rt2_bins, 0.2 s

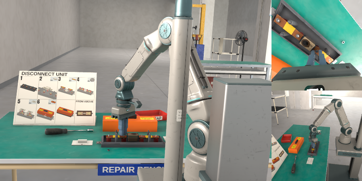R 442 254 901, 0 0 -100, -71 71 0, 13. Base. Camera -860 358 1339, 98 -12 -18, -11 -99 4

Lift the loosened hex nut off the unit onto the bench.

0 128 127 128 129 128 93 225 128 128 128
